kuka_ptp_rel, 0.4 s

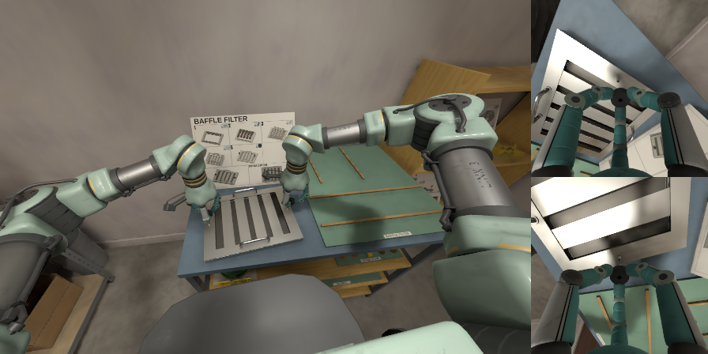R joints 103 35 -117 104 -107 81 -94, 489 -180 938, 0 0 -100, 72 -69 0, 22, tips 0 -19 146, 16 9 146, -16 9 146. L joints 78 28 -79 103 -141 120 98, 484 108 941, 0 0 -100, 40 92 0, 22, tips 0 20 146, 16 -9 146, -16 -8 146. Torso joints 391. Base. Camera 109 -16 1431, 72 -13 -69, -18 -98 0

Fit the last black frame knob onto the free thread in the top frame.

R: GRIP(6.5)
L: PTP_REL {A1 -0.35, A2 -0.05, A3 -0.09, A4 -0.13, A5 -0.20, A6 -0.31, A7 0.07}
L: GRIP(6.5)
